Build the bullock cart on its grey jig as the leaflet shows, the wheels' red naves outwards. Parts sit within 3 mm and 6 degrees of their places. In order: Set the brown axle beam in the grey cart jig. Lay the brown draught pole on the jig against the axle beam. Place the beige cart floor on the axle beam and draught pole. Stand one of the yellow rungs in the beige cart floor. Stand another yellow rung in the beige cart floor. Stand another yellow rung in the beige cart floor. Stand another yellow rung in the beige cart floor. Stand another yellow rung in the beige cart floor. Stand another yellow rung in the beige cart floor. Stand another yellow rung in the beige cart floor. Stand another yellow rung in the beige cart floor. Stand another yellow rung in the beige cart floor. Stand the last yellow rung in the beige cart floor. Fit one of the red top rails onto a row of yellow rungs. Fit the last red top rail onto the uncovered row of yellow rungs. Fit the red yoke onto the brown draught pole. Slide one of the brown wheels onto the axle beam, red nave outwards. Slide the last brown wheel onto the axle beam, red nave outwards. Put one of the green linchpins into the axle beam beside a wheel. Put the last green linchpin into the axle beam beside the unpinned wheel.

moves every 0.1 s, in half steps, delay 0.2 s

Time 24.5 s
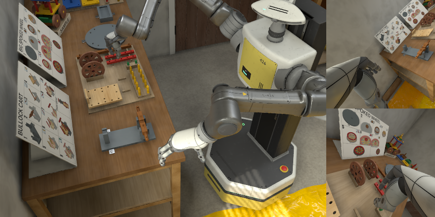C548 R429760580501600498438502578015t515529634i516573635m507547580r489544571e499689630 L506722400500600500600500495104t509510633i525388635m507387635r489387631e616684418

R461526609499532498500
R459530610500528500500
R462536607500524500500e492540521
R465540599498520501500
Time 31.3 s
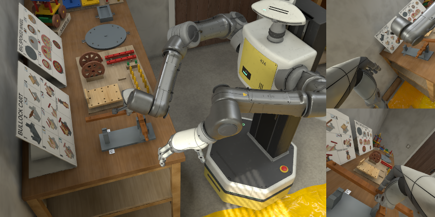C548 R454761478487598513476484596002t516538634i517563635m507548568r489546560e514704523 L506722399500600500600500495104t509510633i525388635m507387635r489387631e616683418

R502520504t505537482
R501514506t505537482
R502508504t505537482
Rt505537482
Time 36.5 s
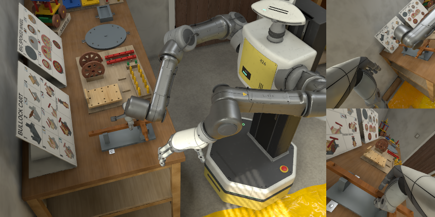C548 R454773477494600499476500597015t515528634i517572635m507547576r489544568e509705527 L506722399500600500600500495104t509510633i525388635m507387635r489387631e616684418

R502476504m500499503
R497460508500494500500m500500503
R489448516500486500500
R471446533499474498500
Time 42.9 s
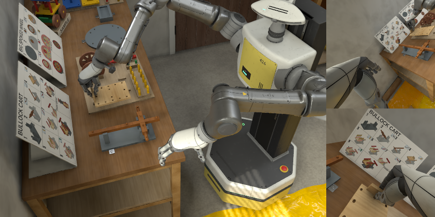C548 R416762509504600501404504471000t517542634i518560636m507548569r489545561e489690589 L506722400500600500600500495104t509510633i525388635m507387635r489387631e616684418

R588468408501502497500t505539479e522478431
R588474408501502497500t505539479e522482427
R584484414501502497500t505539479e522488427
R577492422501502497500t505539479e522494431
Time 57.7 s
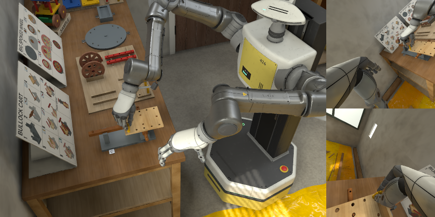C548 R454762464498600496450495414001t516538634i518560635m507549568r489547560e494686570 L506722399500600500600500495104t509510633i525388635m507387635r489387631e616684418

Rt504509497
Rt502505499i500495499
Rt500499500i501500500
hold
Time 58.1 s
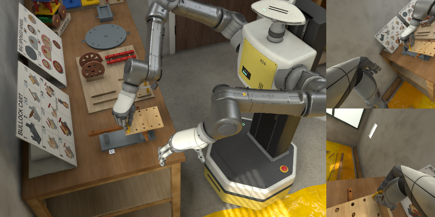C548 R454762464498600496450495414001t516538634i517561636m507549568r489547560e494686570 L506722399500600500600500495104t509510633i525388635m507387635r489387631e616684418

Rt500499500i500500499
Rt500499500i500501499
Rt500499500
Rt499495500i499506500m500500501
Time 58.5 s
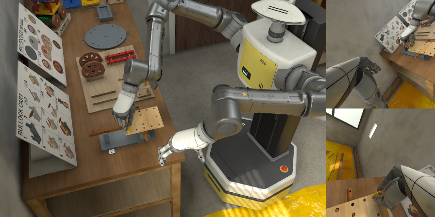C548 R454762464498600496450495414004t516536634i518562635m507549568r489547560e494686570 L506722399500600500600500495104t509510633i525388635m507387635r489387631e616684418

Rt499494500i499508500m500500502r500498505
Rt500496500m500499507r500497507
Rt500499500i499503500m500499505r500497507
R503492501t500501500m500499508r500499506
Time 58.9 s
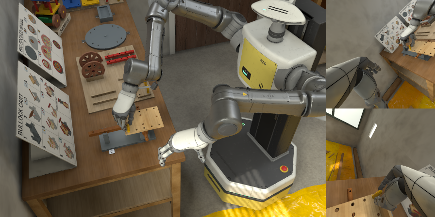C548 R454762464498600496450495414012t515530634i517569635m507548570r489544565e494686570 L506722399500600500600500495104t509510633i525388635m507387635r489387631e616684418

R503480501
R504462509m499500506r500500503
R505446522500498500500m499500502e508480518
R511440550500496500500m500500502
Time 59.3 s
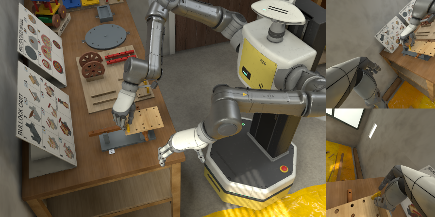C548 R454758465498600496450495414011t515531634i516570635m507547578r489543571e494685571 L506722399500600500600500495104t509510633i525388635m507387635r489387631e616684418

R520442583500494500500m500500501
R524456614500490500500
R527474630500488500500e505486625
R530492636502486499500e509498629
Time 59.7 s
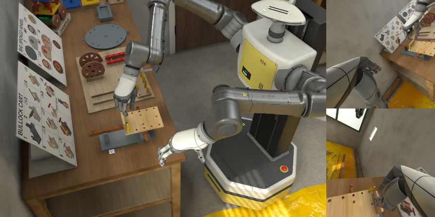C548 R457747480497600495454495411011t515531634i516570635m507547580r489543571e496678588 L506722399500600500600500495104t509510633i525388635m507387635r489387631e616684418

R530506636502486499500e511512629
R530520636501486497500e516524629
R530530636501486497500e520534624
R529542629501486497500e522544617
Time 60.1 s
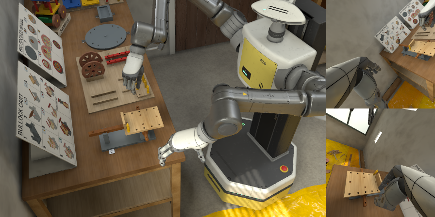C548 R464748508497600495463494407011t515531634i516570635m507547580r489543571e500679617 L506722400500600500600500495104t509510633i525388635m507387635r489387631e616684418

R529556623502488499500e525550609
R525572605502490499500e521550587
R519582577501492497500e510544557
R511586545503494497500
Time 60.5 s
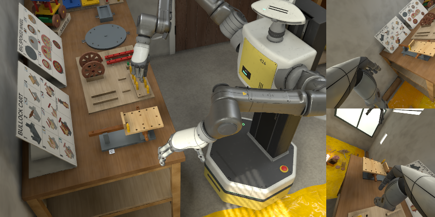C548 R469759533497600494471493404011t515531634i516570635m507547580r489543571e506689641 L506722400500600500600500495104t509510633i525388635m507387635r489387631e615684418

R506580519
R502564505
R503546501
R503530501
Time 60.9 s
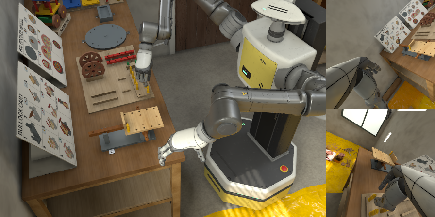C548 R470775539499600495474495404011t515531634i516570635m507547580r489543571e504696644 L506722400500600500600500495104t509510633i525388635m507387635r489387631e615683418

R503520501
R503512501
hold
hold
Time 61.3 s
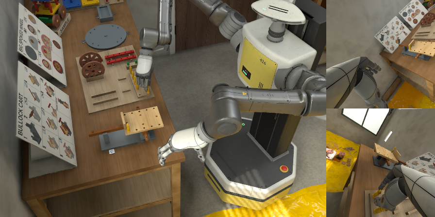C548 R470781539499600495474495404011t515531634i516570635m507547580r489543571e502698644 L506722400500600500600500495104t509510633i525388635m507387635r489387631e616683418

hold
hold
hold
R501498497
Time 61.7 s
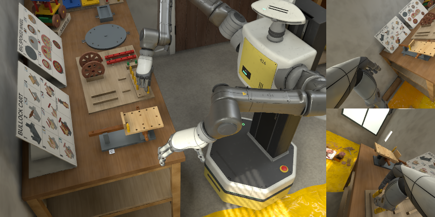C548 R470781539499600495474495404011t515531634i516570635m507547580r489543571e502698644 L506722400500600500600500495104t509510633i525388635m507387635r489387631e616683418

hold
hold
hold
Rt500503500i500497500
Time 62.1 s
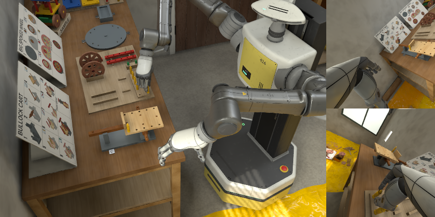C548 R470781538499600495474495404011t515531634i516570635m507547580r489543571e502698643 L506722400500600500600500495104t509510633i525388635m507387635r489387631e615683418

R503500501t501504500i501496500
Rt501504500i501495500
Rt500504500i500495500
Rt501503500i500496500
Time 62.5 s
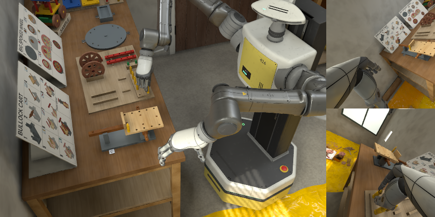C548 R470781538499600495474495404006t516535634i517567635m507547580r489543571e502698643 L506722400500600500600500495104t509510633i525388635m507387635r489387631e615683418

Rt500503500i500495500
Rt501504500i501495500
Rt500501499i500498499
Rt500505498i501495498m500500498r500500498
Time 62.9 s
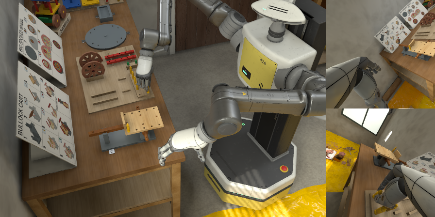C548 R470781538499600495474495404002t516537634i517563636m507547580r489543571e502698643 L506722400500600500600500495104t509510633i525388635m507387635r489387631e615683418

Rt501509497i502491496m500500496r500500497
Rt501510497r500500497
Rt501509497i501492497m500500497r500500497
Rt501509498m500500497r500500497
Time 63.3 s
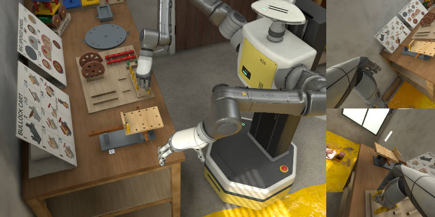C548 R470781538499600495474495404000t516538634i518561635m507547577r489543569e502698643 L506722400500600500600500495104t509510633i525388635m507387635r489387631e615683418

Rt501509498m500500497r500500497
Rt501509498m500500497r500501497
Rt501509497m500500497r500501497
hold
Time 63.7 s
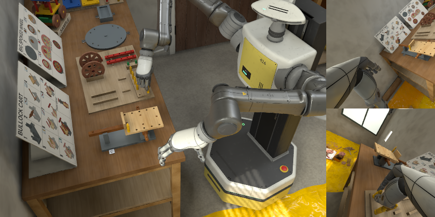C548 R470781538499600495474495404000t516538634i517561635m507547574r489543565e502698643 L506722400500600500600500495104t509510633i525388635m507387635r489387631e615683418

Rt501509497m500500497r500501497
hold
R503492501t501509498m500500497r500501498
R503480501
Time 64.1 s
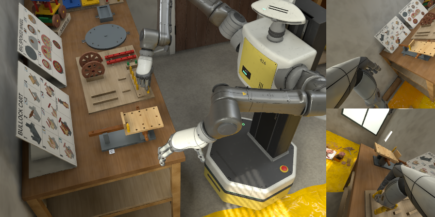C548 R470781538499600495474495404000t517538634i517561635m507548570r489545561e502698643 L506722400500600500600500495104t509510633i525388635m507387635r489387631e615683418

R504468500t501509498m500501498r500502499e509482496
R504460500e512478497
R502450490e508476492
R498442475e499472478
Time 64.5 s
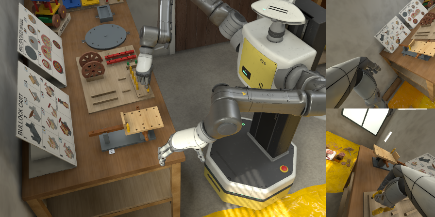C548 R471775538499600495474495404001t516538634i517562635m507548568r489547560e504695644 L506722400500600500600500495104t509510633i525388635m507387635r489387631e615684418

R494438448e488466453
R492440418e477460423
R490444393e469458400
R489450382e467462388
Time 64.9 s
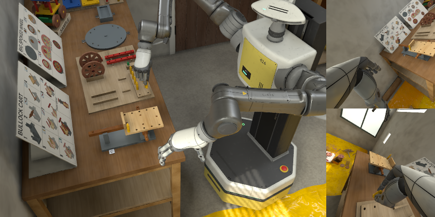C548 R469763528499600495474495404001t516538634i517562635m507549568r489547560e502688635 L506722400500600500600500495104t509510633i525388635m507387635r489387631e615684418

R488458379e471472381
R487466377e475482380
R486472375e479490378
R486476375
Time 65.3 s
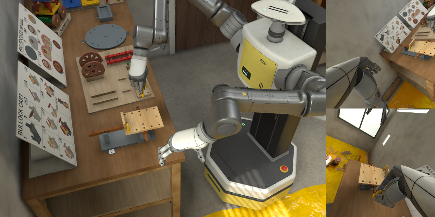C548 R466753499500600496474496404001t516538634i517562635m507549568r489547560e496682611 L506722400500600500600500495104t509510633i525388635m507387635r489387631e615684418

R488484379
R488492385
R489502406e494520402
R490514434
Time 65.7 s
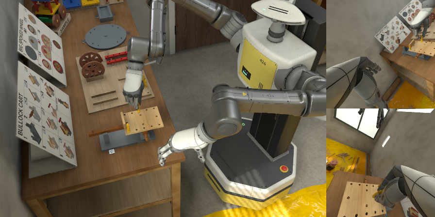C548 R464751476500600496474496404001t516538634i517562635m507549568r489547560e493683586 L506722399500600500600500495104t509510633i525388635m507387635r489387631e616684418

R493520466
R496524491
R499522503
R500518504
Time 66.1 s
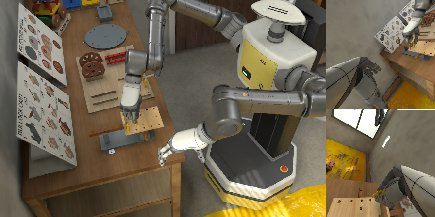C548 R462755466499600496474496404001t516538634i517562635m507549568r489547560e492686577 L506722399500600500600500495104t509510633i525388635m507387635r489387631e616684418

R501510502
hold
hold
hold
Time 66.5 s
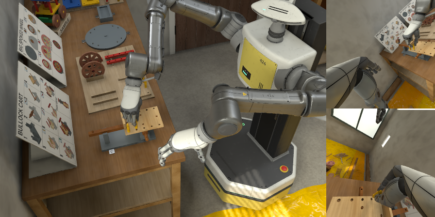C548 R462757466499600495474495404001t516538634i517562635m507549568r489547560e492687576 L506722399500600500600500495104t509510633i525388635m507387635r489387631e616684418

hold
hold
R500498504
R501498506
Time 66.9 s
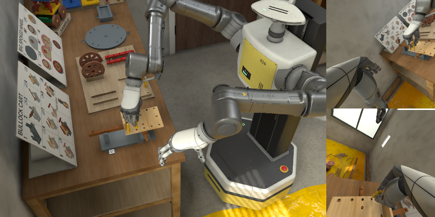C548 R462757466499600495474495404001t516538634i517562635m507549568r489547560e492687576 L506722399500600500600500495104t509510633i525388635m507387635r489387631e616684418

hold
Rt501509497i501493498
hold
hold
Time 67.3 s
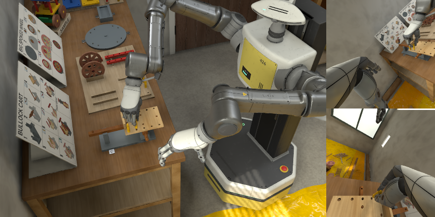C548 R462757467499600495474495404001t517538634i517562635m507549568r489547560e492687577 L506722399500600500600500495104t509510633i525388635m507387635r489387631e616684418

R498500501507500497500
R497502499515500493500
R499506498513500494500
R500506500
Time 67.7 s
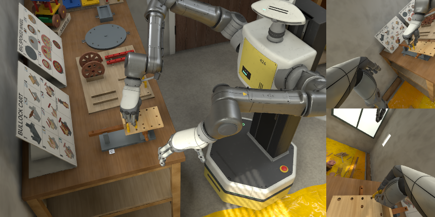C548 R462758466501600500473501404000t517539634i517562635m507549568r489547560e492688574 L506722400500600500600500495104t509510633i525388635m507387635r489387631e616684418

R502510504
R502512505
R502514504
R501514502
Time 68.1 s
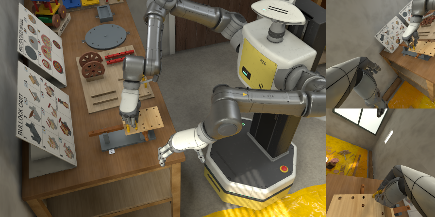C548 R462760466502600503473503404000t517539634i517562635m507549568r489547560e491690573 L506722400500600500600500495104t509510633i525388635m507387635r489387631e616684418

hold
hold
hold
hold
